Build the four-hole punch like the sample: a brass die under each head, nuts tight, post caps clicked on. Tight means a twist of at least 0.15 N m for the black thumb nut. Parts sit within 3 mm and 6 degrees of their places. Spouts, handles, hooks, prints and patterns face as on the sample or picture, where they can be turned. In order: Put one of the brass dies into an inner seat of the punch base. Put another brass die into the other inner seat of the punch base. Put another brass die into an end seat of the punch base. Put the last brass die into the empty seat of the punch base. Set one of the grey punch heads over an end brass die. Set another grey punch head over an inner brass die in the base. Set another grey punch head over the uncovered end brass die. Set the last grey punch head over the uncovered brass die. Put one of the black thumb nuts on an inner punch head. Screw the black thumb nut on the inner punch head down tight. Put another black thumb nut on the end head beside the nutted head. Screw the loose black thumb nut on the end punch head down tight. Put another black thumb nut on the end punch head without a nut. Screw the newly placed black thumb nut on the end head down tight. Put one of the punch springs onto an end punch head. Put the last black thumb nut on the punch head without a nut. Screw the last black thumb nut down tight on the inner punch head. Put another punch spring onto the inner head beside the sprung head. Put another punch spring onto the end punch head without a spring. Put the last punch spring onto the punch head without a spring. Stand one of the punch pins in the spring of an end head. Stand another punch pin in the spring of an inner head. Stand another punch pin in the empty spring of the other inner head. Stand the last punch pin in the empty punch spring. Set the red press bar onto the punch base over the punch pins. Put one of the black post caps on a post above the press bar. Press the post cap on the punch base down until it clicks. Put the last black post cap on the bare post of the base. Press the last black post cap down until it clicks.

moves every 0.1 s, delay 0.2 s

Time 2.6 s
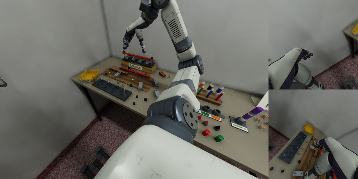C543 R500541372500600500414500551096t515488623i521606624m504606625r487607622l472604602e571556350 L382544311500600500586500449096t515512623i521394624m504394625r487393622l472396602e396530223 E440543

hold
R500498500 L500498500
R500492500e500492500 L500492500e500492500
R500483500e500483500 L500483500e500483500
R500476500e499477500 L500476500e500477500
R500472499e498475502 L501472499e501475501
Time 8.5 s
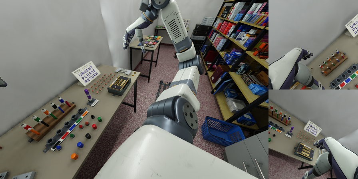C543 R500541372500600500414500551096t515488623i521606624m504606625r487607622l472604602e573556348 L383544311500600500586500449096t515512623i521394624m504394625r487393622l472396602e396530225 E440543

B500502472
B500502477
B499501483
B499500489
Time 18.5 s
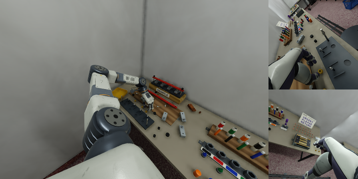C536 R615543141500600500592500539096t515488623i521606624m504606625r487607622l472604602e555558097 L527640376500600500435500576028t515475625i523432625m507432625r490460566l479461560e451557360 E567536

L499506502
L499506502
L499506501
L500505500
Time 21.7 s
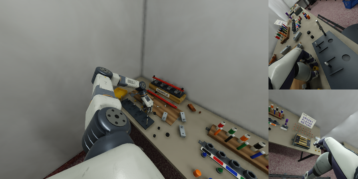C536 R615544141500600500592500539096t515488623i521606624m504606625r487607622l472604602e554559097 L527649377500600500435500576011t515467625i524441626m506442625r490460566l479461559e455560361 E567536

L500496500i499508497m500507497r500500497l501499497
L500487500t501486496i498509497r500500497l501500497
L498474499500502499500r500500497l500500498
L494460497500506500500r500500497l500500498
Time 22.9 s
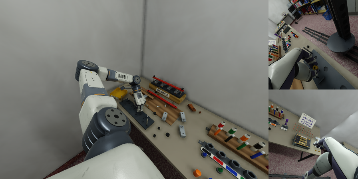C536 R615543141500600500592500539096t515488623i521606624m504606625r487607622l472604602e555559097 L506636366500600500464500593009t515465625i524441625m506442625r490459557l478459552e441549355 E567536

L499514499
hold
hold
hold
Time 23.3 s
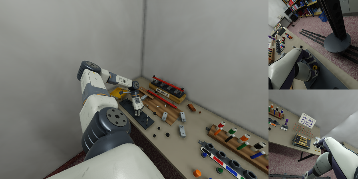C536 R615543141500600500592500539096t515488623i521606624m504606625r487607622l472604602e554559097 L504643365500600500467500594009t515465625i524441625m506442625r490458556l478458551e442550355 E567536

hold
hold
hold
L501500501
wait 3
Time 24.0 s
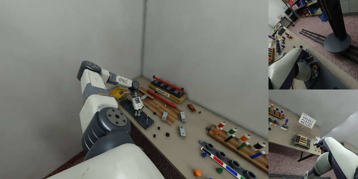C536 R615543141500600500592500539096t515488623i521606624m504606625r487607622l472604602e555559097 L504643365500600500467500594009t515465625i524441625m506442625r490458556l478458551e443550356 E567536

L499501500
L499502501
L499504501
L500506500
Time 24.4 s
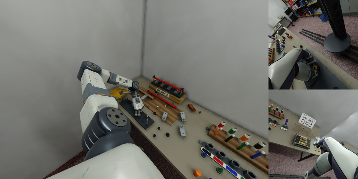C536 R615543141500600500592500539096t515488623i521606624m504606625r487607622l472604602e555559097 L504643366500600500467500594009t515465625i524441625m506442625r490458556l478458551e443550356 E567536

L500506500
L500504500
hold
hold
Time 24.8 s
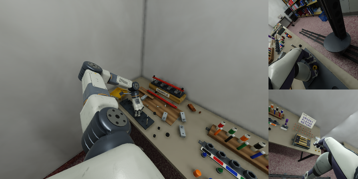C536 R615543141500600500592500539096t515488623i521606624m504606625r487607622l472604602e554559097 L504645366500600500467500594009t515465625i524441625m506442625r490458556l478458551e444551356 E567536

hold
hold
L499500500
L499501499
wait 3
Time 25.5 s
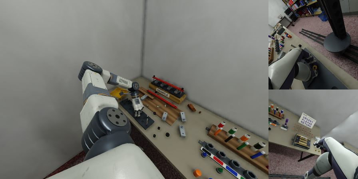C536 R615544141500600500592500539096t515488623i521606624m504606625r487607622l472604602e555559097 L504646366500600500467500594009t515465624i524441625m506442625r490458556l478458551e443551356 E567536

Lt501489496i499506498m500505498r500499500
Lt500496499i500502499m500502499
Lt500501500i500499500m500499500r500501500
Lt500503500i500497500m500497500r500501500
Lt500505500i500495500m500495500
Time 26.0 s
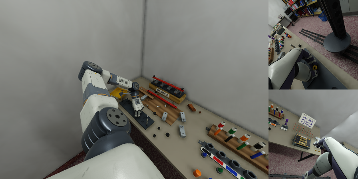C536 R615544141500600500592500539096t515488623i521606624m504606625r487607622l472604602e554559097 L504646365500600500467500594011t515466624i524439625m507441626r490457556l478458551e443551356 E567536

Lt500509500i500492500m500492500r500501504l500502504
L500500501t500510500l500501503
Lt500509500i500497500m500496500r500501507l501502506
Lm500499500l500500503
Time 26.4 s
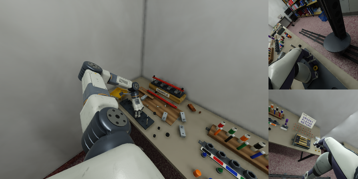C536 R615544141500600500592500539096t515488623i521606624m504606625r487607622l472604602e554559097 L504646365500600500467500594026t515473624i524432625m507433625r490459559l478459553e443551356 E567536

Lt500499500i500502500r500500504l500500503
L500499500i500501500m500501500r500500503l500501503
L500493500t501491499i499503499m500503499r500500501l501501502
L501485501t501490498i499504499m500505498r500500499l501501500
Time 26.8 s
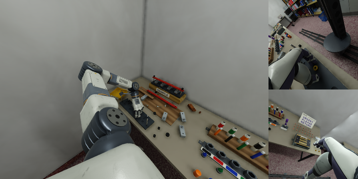C536 R615543141500600500592500539096t515488623i521606624m504606625r487607622l472604602e554559097 L504645366500600500467500594029t515476624i524432625m507433625r490460565l478460558e443551356 E567536

L504475507t501494499i500502499m500502499
L509469515t500502500i500498500m500498500r499500500l500500501
L516474527t499507502i500496501m500495502r500500502
L522485535m500496501r500500502
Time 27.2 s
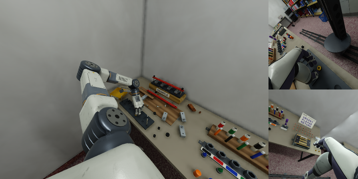C536 R615543141500600500592500539096t515488623i521606624m504606625r487607622l472604602e555559097 L506636369500600500467500594019t516469623i523435624m507435624r490460564l479461558e442549355 E567536

L526497540500499500500
L525506539
L520516532
L514521522
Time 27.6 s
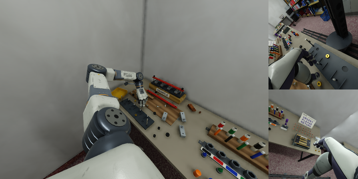C536 R615543141500600500592500539096t515488623i521606624m504606625r487607622l472604602e554559096 L515633384500600499466501594029t515475625i523431625m507432625r490460566l479461559e453557360 E567536

L508520512
L503514505
L500507501
L499503500500499500500
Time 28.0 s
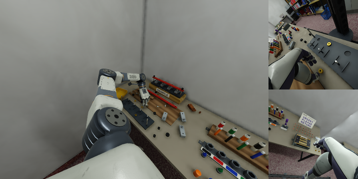C536 R615543141500600500592500539096t515488623i521606624m504606625r487607622l472604602e554559097 L519641390500600499466501594029t515475625i523431625m507431625r490460566l479461559e461563363 E567536

hold
hold
hold
L501506500
L500512500
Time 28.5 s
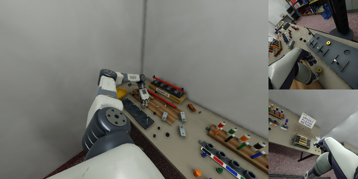C536 R615543141500600500592500539096t515488623i521606624m504606625r487607622l472604602e554559097 L519642390500600499465501594029t515475625i523431625m507431625r490460566l479461559e462564363 E567536

L500516500
L500515500t500492500i500505500m500505500
L500512500
L500508500501500500500i500505500m500505500
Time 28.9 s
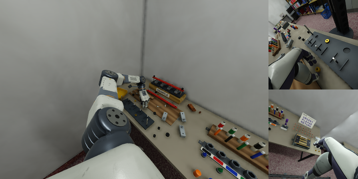C536 R615543141500600500592500539096t515488623i521606624m504606625r487607622l472604602e554559097 L519647390500600499465501594026t515473625i523432626m507432625r490460566l479461559e463566363 E567536

L500504500t500494500i500505500m500505500
Lt500495500i500505500m500505500
Lt500499500m500505500
Li500500499m500505500
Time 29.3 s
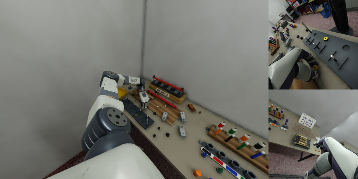C536 R615543141500600500592500539096t515488623i521606624m504606625r487607622l472604602e555559097 L519649390500600500465500594013t515466625i524438626m507439625r490460566l479461559e464566363 E567536

Lt501494498i500503499m500501499
Lt501487496i499505498m499502498r500500498l500500499
Lt501485496i499507499m499503498r500500497l501500497
Lt501487496i499507498
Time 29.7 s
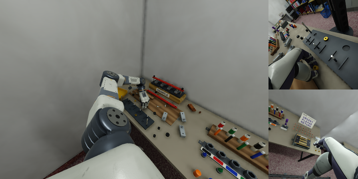C536 R615543141500600500592500539096t515488623i521606624m504606625r487607622l472604602e554559097 L519649390500600500465500594011t515465625i524439626m506441625r490460566l479461559e464566363 E567536

Lt502489497i499508498r500500497l501499497
L500496500r500500497
L500488500m500504498l500500498
L497474499r500500497l500500498
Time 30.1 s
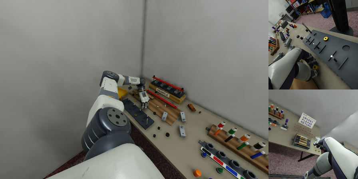C536 R615543141500600500592500539096t515488623i521606624m504606625r487607622l472604602e554559097 L519649390500600500465500594009t514464625i524439626m506441625r490460562l479460556e464566363 E567536

L492459497
L480455494r500499497l500499498
L465463488499501500500
L453480484t503487496i498509497r500499498l500499498e459474484
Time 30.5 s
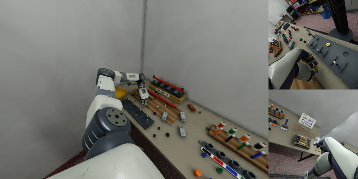C536 R615544141500600500592500539096t515488623i521606624m504606625r487607622l472604602e554559097 L516635389500600501465499594009t514464625i524439626m506441625r490460559l479460553e456559361 E567536

L449499482m500504498e463479483
L455517484t503486495m500505498r499499498e474485486
L469530489500501500500l500499499
L482532494r499499499
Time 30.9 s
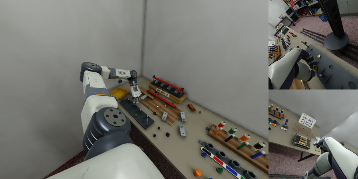C536 R615543141500600500592500539096t515488623i521606624m504606625r487607622l472604602e555559097 L496632382500600500466500594009t514464625i524439626m506442624r490458557l478459552e441550355 E567536

L493524498i498510496r500499499
L498514500t502487496i498510497m500504499
Lt502489497i499508497m500502499r500499500
hold
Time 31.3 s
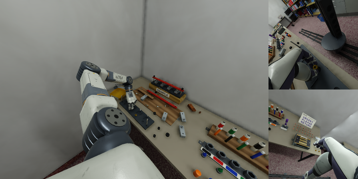C536 R615544141500600500592500539096t515488623i521606624m504606625r487607622l472604602e554559096 L491643381500600500467500594009t514464624i524439626m506442625r490457556l478458551e442551355 E567536

hold
Lm500503499
hold
hold
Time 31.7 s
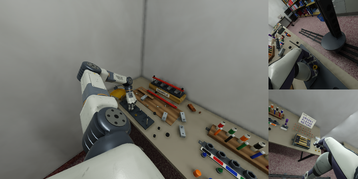C536 R615544141500600500592500539096t515488623i521606624m504606625r487607622l472604602e554559097 L491643381500600500467500594009t514464625i524439625m506441625r490457556l478458551e442551355 E567536

L501501501500500502500
L501503502
L501505502499500502500t502488496i498509497m500504498
L500506501
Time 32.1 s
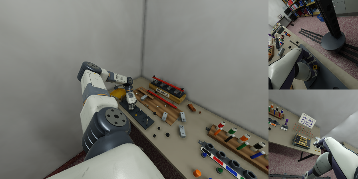C536 R615544141500600500592500539096t515488623i521606624m504606625r487607622l472604602e554559097 L492643381498600500467499594009t514464625i524439625m506441625r490457556l478458551e443552356 E567536

L500505500t503487496
L500504500
hold
Lt502489497i498508498m500503499
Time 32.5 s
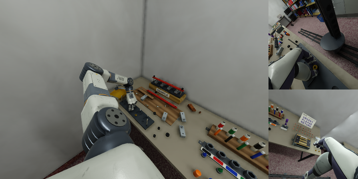C536 R615544141500600500592500539096t515488623i521606624m504606625r487607622l472604602e554559097 L491646381497600499467500594009t515464625i524439625m506442625r490457556l478458551e444553357 E567536

hold
hold
Lt501494499i499505499m500501500
Lt500500499i500500499m500501500
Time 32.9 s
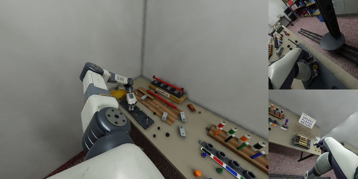C536 R615544141500600500592500539096t515488623i521606624m504606625r487607622l472604602e554559097 L491646381497600499467500594010t515464625i524439626m507441625r490457556l478458551e444553357 E567536

Lt500502500i500498500m500498500
Lt500504500i500496500m500496500
Lt500510500i500491500m500490500r500501502l500501501
Lt500512500i500491500m500490500r500503503l501503503
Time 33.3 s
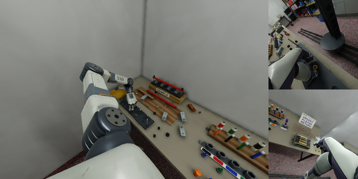C536 R615544141500600500592500539096t515488623i521606624m504606625r487607622l472604602e554559097 L492646381498600499467500594014t515466625i524436626m507439625r490457556l478458551e444553357 E567536

Lt501510499i500496499m500495500r500501505l500502504
Lt501504499i500502499r500501503l501501506
Lt500499500i500503500r500500502l501501505
Lt500497500r500500502
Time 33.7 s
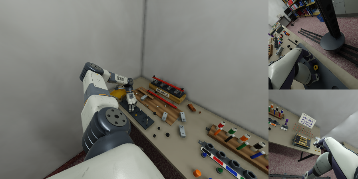C536 R615544141500600500592500539096t515488623i521606624m504606625r487607622l472604602e554559097 L492646381498600499467500594032t515478624i524430625m507431625r490459560l478460555e445553357 E567536

Lr500500502l500500502
L500499500r500500502
L500496500r500500502l500500501
L500489500r500500502
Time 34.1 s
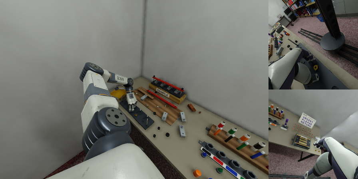C536 R615544141500600500592500539096t515488623i521606624m504606625r487607622l472604602e554559097 L492646381497600499467500594029t515475624i524431626m507431625r490459563l478461559e444553357 E567536

L501481504500496500500r500500502
L503472510500491499500
L506472517500487499500
L509481522500484500500r500500501
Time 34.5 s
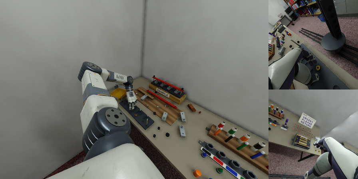C536 R615544141500600500592500539096t515488623i521606624m504606625r487607622l472604602e554559097 L492638383498600499461500592029t515475624i524431626m507431625r490459565l478461559e442550355 E567536

L511489526500483500500
L511495526501483499500
L510498526501482499500
L510500525501482500500
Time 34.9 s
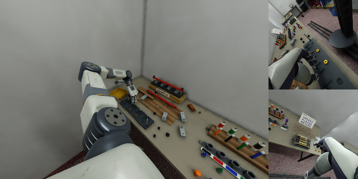C536 R615544141500600500592500539096t515488623i521606624m504606625r487607622l472604602e554559096 L496632393499600499441500581029t515475624i524431626m507431625r490459566l478461559e443551356 E567536

L510503525500483500500
L511507526500483500500
L510512525501484499500
L508518521501486500500
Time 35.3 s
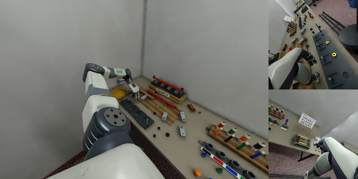C536 R615544141500600500592500539096t515488623i521606624m504606625r487607622l472604602e554559097 L501633404499600499423500563029t515475624i524431626m507431625r490459566l478461559e448555358 E567536

L505519514501489500500
L503516507501493500500
L501510503
hold
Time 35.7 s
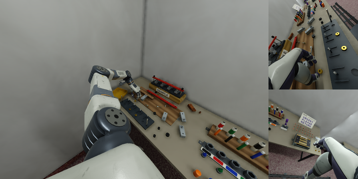C536 R615544141500600500592500539096t515488623i521606624m504606625r487607622l472604602e554559096 L503640410500600500413500550029t515475624i524431626m507431625r490459566l478461559e452558360 E567536

L500501500
hold
hold
L500506500
L501513501
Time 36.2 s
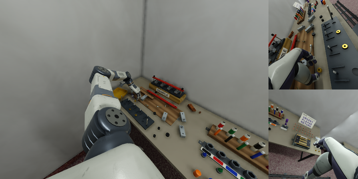C536 R615544141500600500592500539096t515488623i521606624m504606625r487607622l472604602e554559097 L503642410500600500413500550029t515475624i524431626m507431625r490459566l478461559e453559360 E567536

L501517501
L500515501t500496500i500506500m500505500
L500512500
L500508500i500506499m500505500
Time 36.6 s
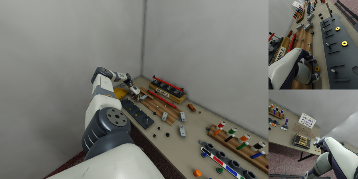C536 R615544141500600500592500539096t515488623i521606624m504606625r487607622l472604602e554559096 L503647410500600500413500550027t515474624i524433626m507432625r490459566l478461559e456561361 E567536

Lt500497500i500506499m500505500
L500501500t500497500i500505500m500505500
Lt500497500m500505500
Lt500496500i500504500m500505500
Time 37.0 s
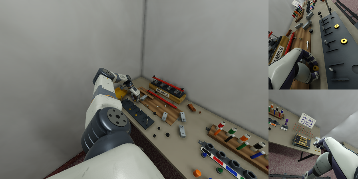C536 R615544141500600500592500539096t515488623i521606624m504606625r487607622l472604602e554559097 L503650411500600500413500550015t515470624i524441625m507439625r490459566l478461559e457562361 E567536

Lt500501500i499500500m500505500
Lm500505500
Lt500495499i499503499m500501499
Lt500488497i499506498m499502498r500500498l500499498
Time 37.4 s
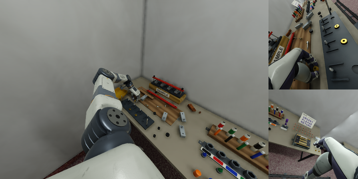C536 R615544141500600500592500539096t515488623i521606624m504606625r487607622l472604602e554559097 L503650410500600500413500550013t515471624i524441626m507444626r490459566l478461559e457562361 E567536

Lt500489498i500505499m499501499r500500497l501500497
Lt501489497i499505498m500504498l501499497
Li499506498m500504498r500500497l501499497
L500496500r500500497
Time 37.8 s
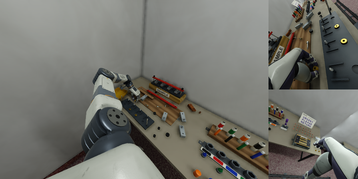C536 R615544141500600500592500539096t515488623i521606624m504606625r487607622l472604602e554559097 L503650410500600500413500550010t515468624i524442626m506443625r490459563l479461557e457562361 E567536

L500489500l500500498
L498476499500498500500m500505498r500500497l500500498
L495463497500495500500t501490497i499507498l500500498
L487459493500490499500t501489497r500499497l500499498
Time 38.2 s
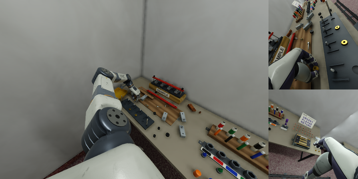C536 R615544141500600500592500539096t515488623i521606624m504606625r487607622l472604602e554559096 L503645410500600500413500549010t515468624i524442625m506444625r490459560l479460554e454560360 E567536

L478463487500486499500i498507498l500499498
L471474482500483500500t502488496m499505497r500499498e457472475
L468486480500482500500l500499499
L466499480499482500500t502487496i499508497r499499499e464484472
